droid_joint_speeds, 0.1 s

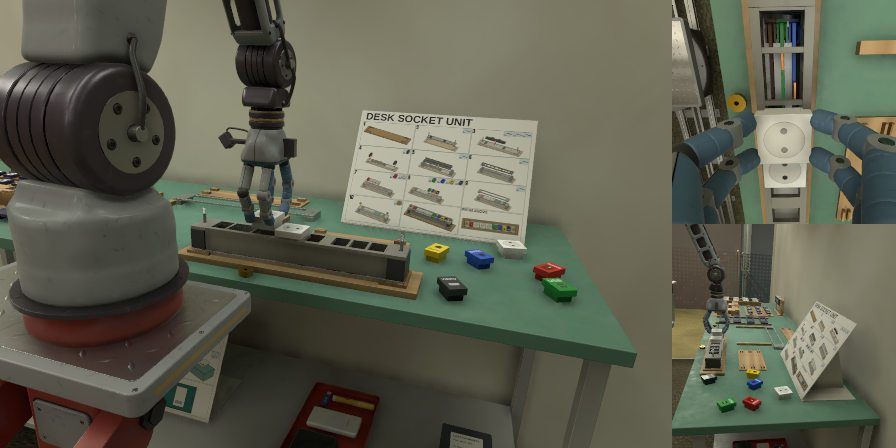R joints 6 14 141 0 26 -6, 626 -34 100, 0 0 -100, 100 1 0, 43, tips 18 -29 146, 18 29 146, -18 29 146, -18 -29 146. Torso joints 392. Base. Camera -65 -368 322, 91 27 -30, 30 -95 4

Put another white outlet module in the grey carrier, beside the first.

[0.00, 0.10, 0.02, 0.00, -0.12, 0.00, 0.78, 0.000, 0.000, 0.000, 0.000, 0.000, 0.000, 0.000, 0.000, 0.000, 0.000, 0.000, 0.000, 0.000, 0.000, 0.000, 0.00]
